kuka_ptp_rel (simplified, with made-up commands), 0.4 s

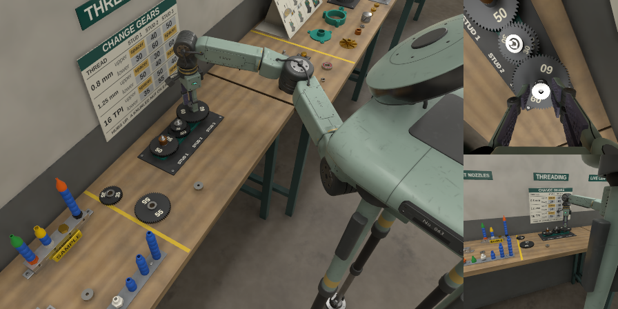R joints 32 99 -84 70 -84 99 -37, 843 43 91, 0 0 -100, 97 -24 0, 40. Torso joints 619. Base. Camera -24 648 1015, 48 -44 -76, -68 -73 0

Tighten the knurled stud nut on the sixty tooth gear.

PTP_REL {A1 0.07, A2 -0.68, A3 1.03, A4 0.13, A5 -0.86, A6 0.54, A7 -47.36}
